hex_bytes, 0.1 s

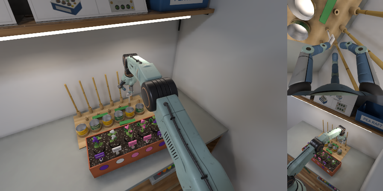R -104 562 753, -14 96 26, -45 -29 85, 30, tips 0 -23 146, 20 11 146, -20 11 147. Base. Camera 1574, 0 63 77, 100 0 0

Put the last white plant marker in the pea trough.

7F17E087180A80280ACA4800800800800800800800800800800800800
